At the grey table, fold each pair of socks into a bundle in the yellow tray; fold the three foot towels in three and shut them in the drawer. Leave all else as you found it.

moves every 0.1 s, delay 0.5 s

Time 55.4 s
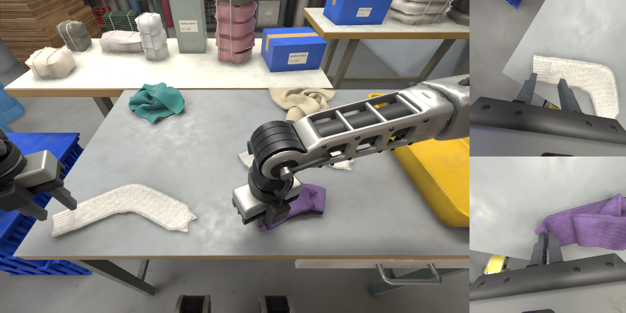C548 R513604297500600500589500545006e584533303 L413593297499600500590501544040e370530240 E500549

hold
R502498500
R503493501500501500500
R504488502499501503500
R506486502498501505500
R509486504497502506500
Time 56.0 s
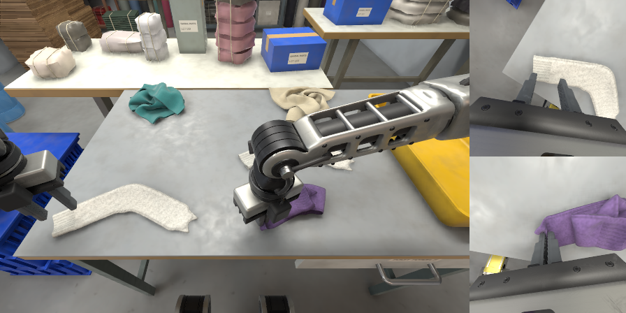C548 R514604297500600500589500545003e584533303 L413593297499600500590501544040e370530240 E500549

R511488505497502507500
R512490506497502507500
R512491506497502507500
R510493505497502505500
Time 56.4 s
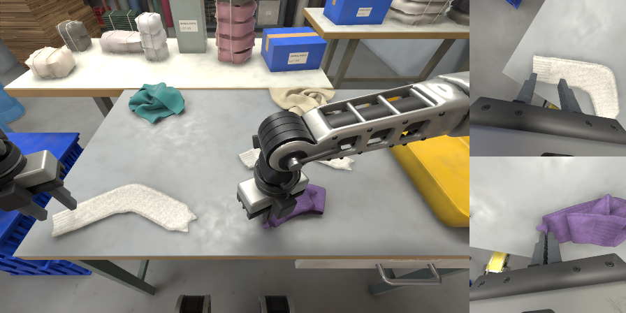C548 R515600298497600499590503544003e587532302 L413593297499600500590501544040e370530240 E500549

R507495503498501504500
R503497501
R501499500
hold
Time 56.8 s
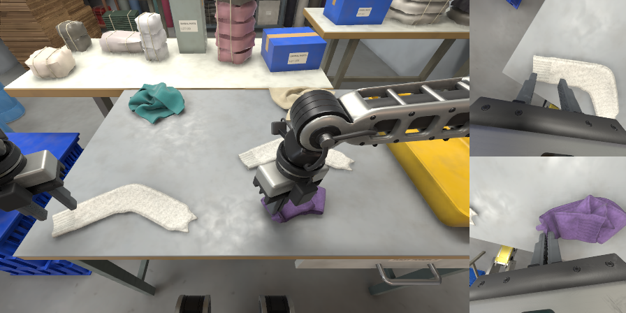C548 R521594300486599494590515541003e600530294 L413593297499600500590500544040e370530240 E500549

hold
R503501501498501502500
R506501503497502505500
R508501505497503507500
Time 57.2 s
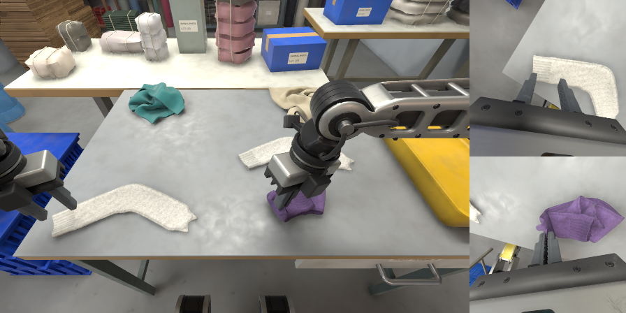C548 R523593301482598493590519540003e603530291 L413593297499600500590501544040e370530240 E500549

R509502505497504508500
R510503505496504508500
R511503505496504508500
R511505505497504507500
R511506505498504506500
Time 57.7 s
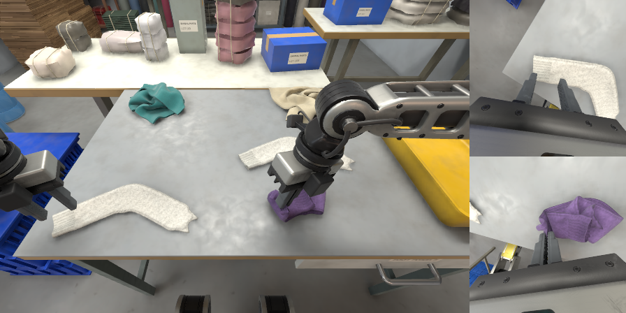C548 R525593302477597490589525538003e607532288 L413593297499600500590501544040e370530240 E500549

R508506503499503505500
R506504502499503504500
R503502501
hold
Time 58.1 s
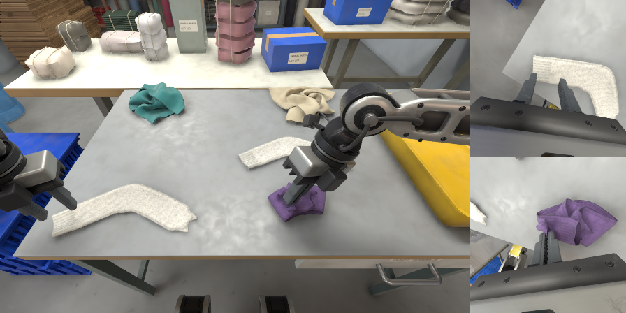C548 R529594304465593487588537531003e614534280 L413593297499600500590500544040e370530240 E500549

hold
R503500501502500495513
R506500503503500491514
R507500503503501488500
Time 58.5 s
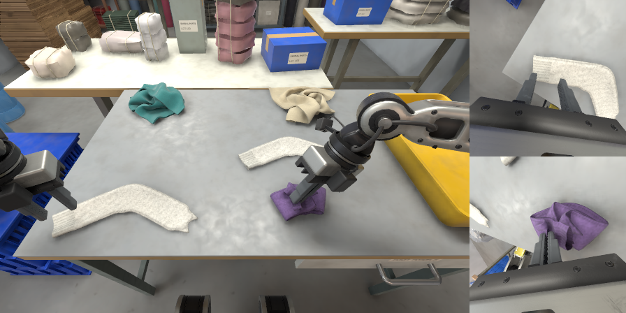C548 R532596305459590487586543526003e616536276 L413593297499600500590501544040e370530240 E500549

R509501503504501487500
R510500503504501487500
R511499503504502487503e492491510
R512499504504502486500e491490511
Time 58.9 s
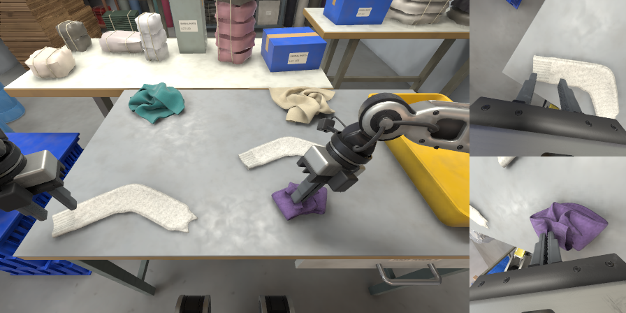C548 R533596306463592489588539527017e616535277 L413593297499600500590501544040e370530240 E500549

R513499503503502487500
R508500501502501492500
R503500500
hold
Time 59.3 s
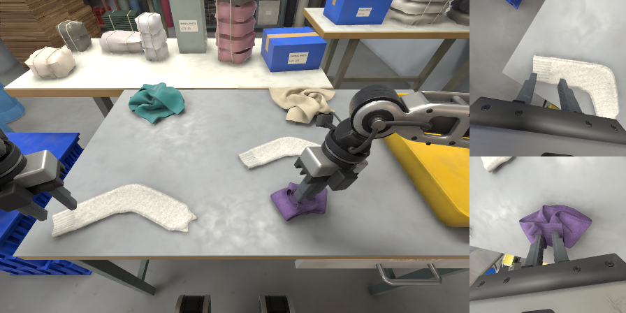C548 R537597307478597494594523527017e614533280 L413593297499600500590501544040e370530240 E500549

hold
hold
R501491501500504498504
R501483501500509497514
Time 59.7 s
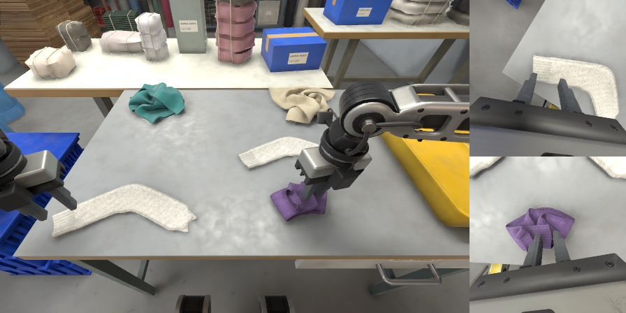C548 R541596308496600499597505525020e611530284 L413593297499600500590501544040e370530240 E500549

R500483500500513497500
R500489500500516498510
R499492500500518499500
R498494500500518500510
R497495501500518500500
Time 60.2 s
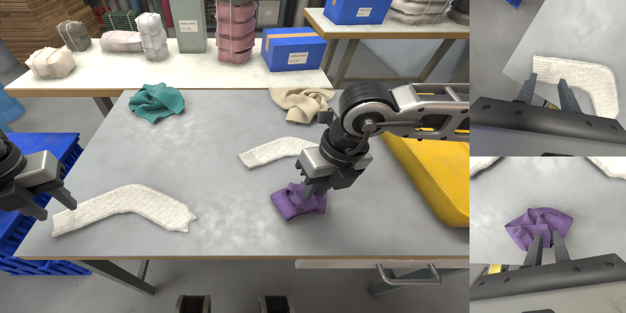C548 R542594308497600499598503521034e610528284 L413593297499600500590501544040e370530240 E500549

R497496500500518500510
R497497500500518500500
R497497500500518500510e498495502
R497498500500518500500
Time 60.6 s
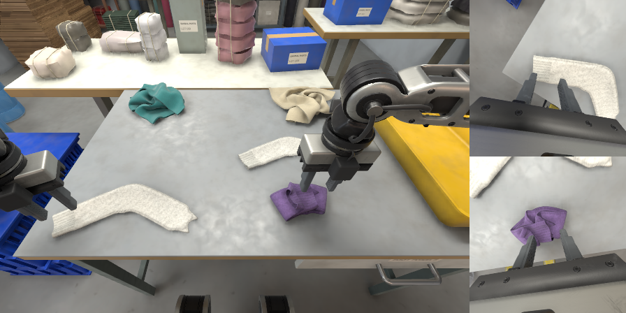C548 R542589308500600500600500499044e610527285 L413593297499600500590501544040e370530240 E500549

R497499500500518499507
R497500500500518499500
R498500500500518500504
R499500500500518500500
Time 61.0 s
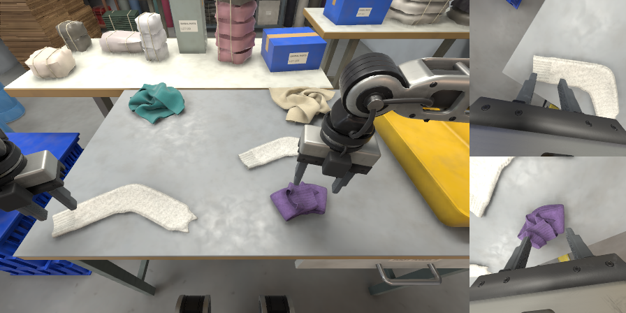C548 R540587309499600500595500468074e609526286 L413593297499600500590501544040e370530240 E500549

R499501500500518500504
R499502500500518500500
R499502500500518500505
R499502500500518500500
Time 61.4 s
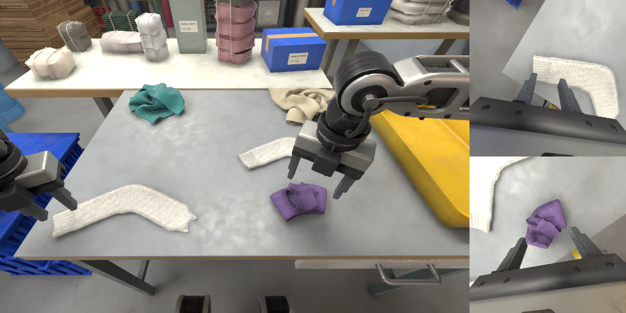C548 R539587308500600500584500446081e608526287 L413593297499600500590501544040e370530240 E500549

R499503500500518500504
R500503500500518500500e500498500
R500503500500518500504
R499503500500517500500
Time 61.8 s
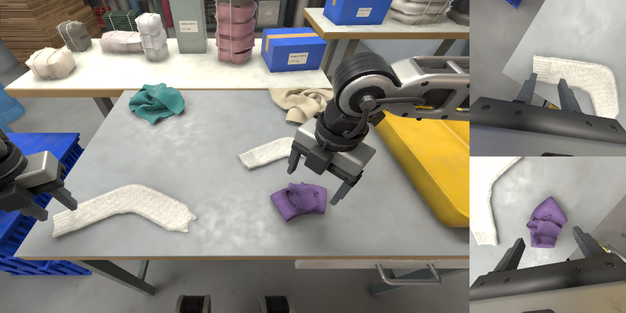C548 R539587308500600500564500423094e607526287 L413593297499600500590501544040e370530240 E500549

R499503500500517500500
R500502500500514500500
R500501500500510500500
R500501500500505500500
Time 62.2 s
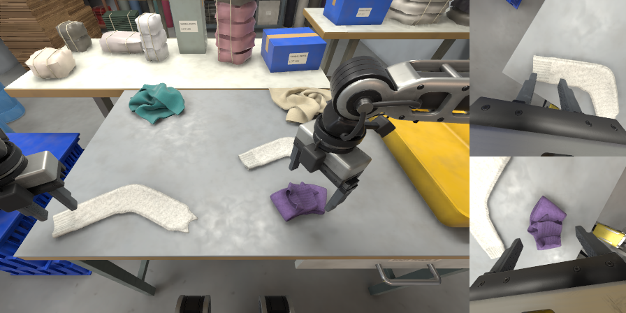C548 R538589308500600500543500410098e607526288 L413593297499600500590501544040e370530240 E500549

hold
hold
hold
R497505499
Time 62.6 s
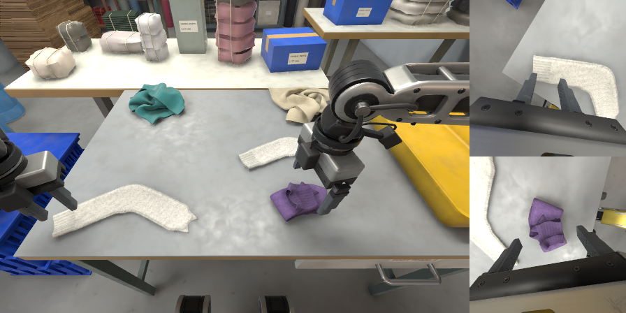C548 R538590308500600499518499402102e607527288 L413593297499600500590501544040e370530240 E500549

R495510499
R494516498
R494519498501500500500
R497521499
R499521500
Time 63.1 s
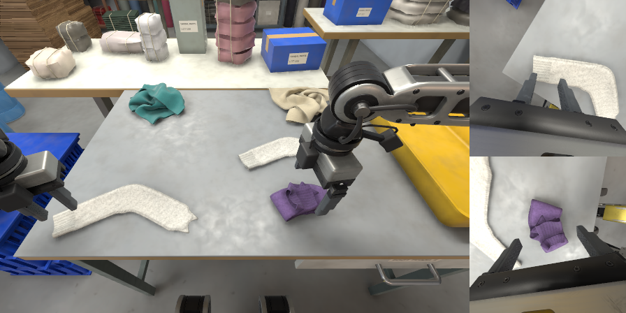C548 R538590309500600500515500401102e606527288 L413593297499600500590501544040e370530240 E500549

R500517500
R500512500
R500506500
hold
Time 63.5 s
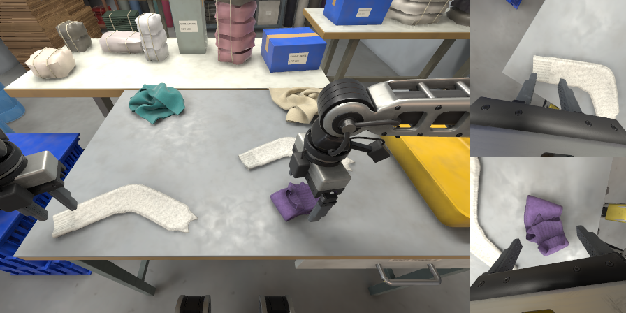C548 R536596308500600500515500401102e605530290 L413593297499600500590501544040e370530240 E500549

hold
R500500499500500500490
hold
hold
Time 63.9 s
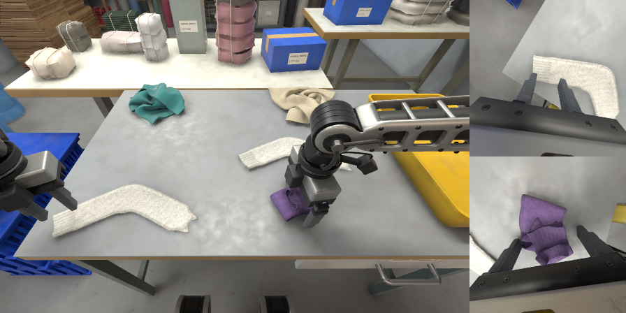C548 R535604308500600500515500401102e604534290 L413593297499600500590501544040e370530240 E500549

hold
R500500500500500500488
hold
R500500500500500500488
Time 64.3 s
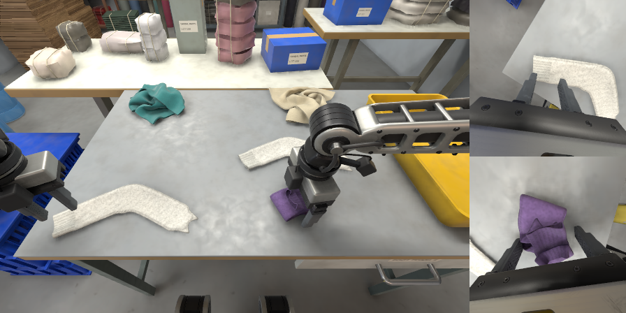C548 R535604308500600500515500401092e604534290 L413593297499600500590501544040e370530240 E500549

hold
hold
hold
hold
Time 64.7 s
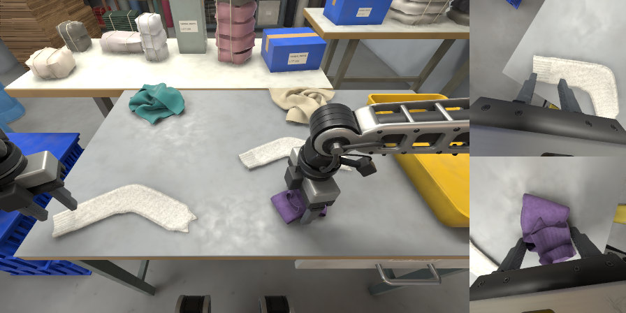C548 R535604308500600500515500401080e604534290 L413593297499600500590501544040e370530240 E500549

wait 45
R500500500500500500490
R500500500500500500490
R500500500500500500493
hold
hold
hold
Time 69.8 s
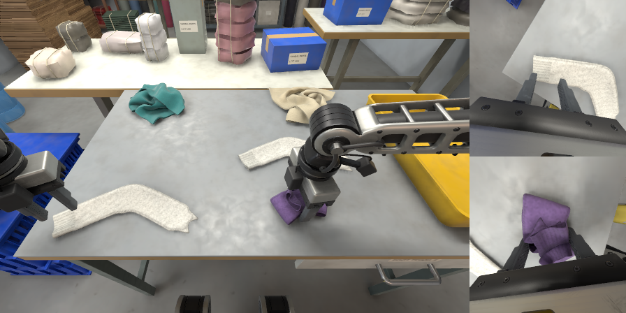C548 R535604308500600500515500401068e604534290 L413593297499600500590501544040e370530240 E500549

R500500500500500500490
R500500500500500500490
hold
hold
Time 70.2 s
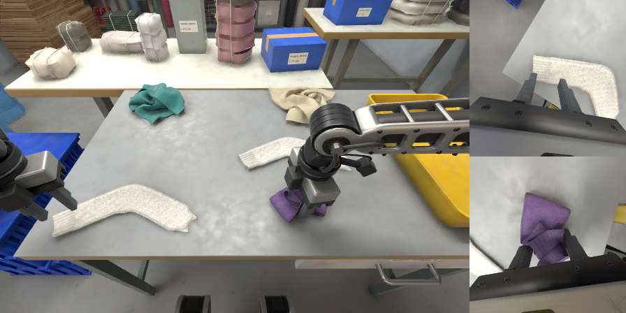C548 R535604308500600500515500401053e604534290 L413593297499600500590501544040e370530240 E500549

R500500500500500500490
R500500500500500500490
hold
R500500500500500500504
